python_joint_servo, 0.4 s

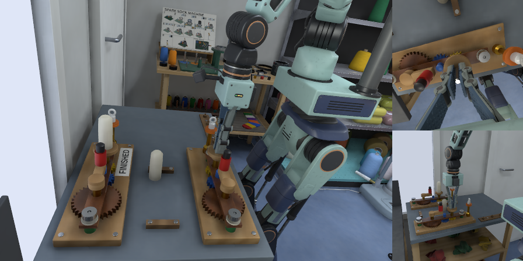R joints -55 36 -22 116 24 32 17, 380 261 115, 1 0 -100, 0 -100 0, 9. Torso joints 424. Base. Camera 572 824 447, -19 -87 -46, -98 14 15
arm.servo_j([-0.963, 0.625, -0.385, 2.020, 0.411, 0.567, 0.291])
arm.gripper.move(0.009)
torso.move(0.424)
base.move(0.000, 0.000, 0.000)

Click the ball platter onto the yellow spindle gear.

arm.servo_j([-0.945, 0.634, -0.369, 2.021, 0.425, 0.555, 0.273])
arm.gripper.move(0.020)
